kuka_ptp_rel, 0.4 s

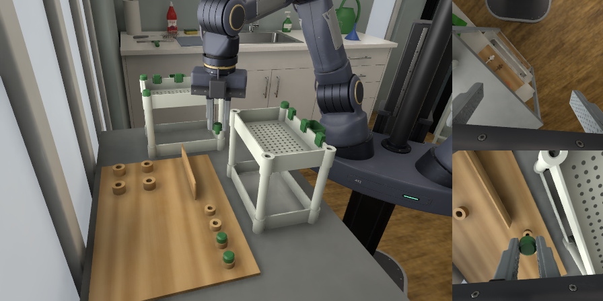R joints 9 18 -5 78 -18 79 -37, 467 -392 209, 1 0 -100, -42 91 -1, 20. L joints -37 12 -2 91 -16 89 37, 366 90 292, 0 0 -100, 0 100 0, 110. Torso joints 504. Base. Camera 991 -99 506, -76 -39 -52, -48 88 4

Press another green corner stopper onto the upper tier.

R: PTP_REL {A1 0.36, A2 -14.25, A3 -1.20, A4 9.02, A5 -0.63, A6 4.55, A7 1.91}
R: GRIP(0.4)
L: PTP_REL {A1 0.04, A2 0.07, A3 -0.02, A4 -0.07, A5 0.01, A6 0.00, A7 -0.05}
